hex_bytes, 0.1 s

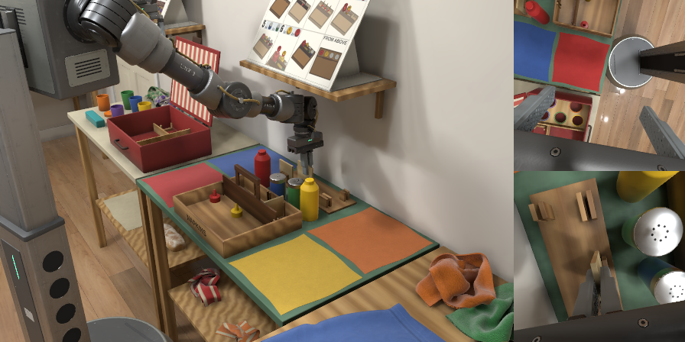R 141 748 1526, 7 99 -12, -84 -1 -55, 5. L -356 349 1618, 9 98 -15, -84 0 -54, 110. Base. Camera 842, -1 44 90, 100 3 0

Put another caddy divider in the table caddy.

800800800800800800FF8800800800800800800000800800800
